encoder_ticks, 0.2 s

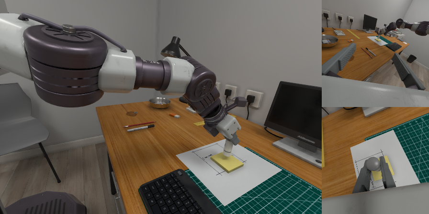R joints 65 42 -62 51 -40 -21 -97, 767 -436 85, 68 -8 -73, -11 -99 0, 23. L joints 2 79 -61 142 27 2 -139, 370 144 206, 65 -76 -8, -76 -65 5, 104. Torso joints 668. Camera 346 -697 348, 45 83 -34, 89 -46 4
2793,2530,1339,2626,1597,1806,939,23,2072,2951,1354,3667,2352,2070,470,104,668

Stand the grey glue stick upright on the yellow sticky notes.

2792,2530,1338,2622,1601,1808,937,14,2072,2951,1353,3667,2353,2071,470,104,668
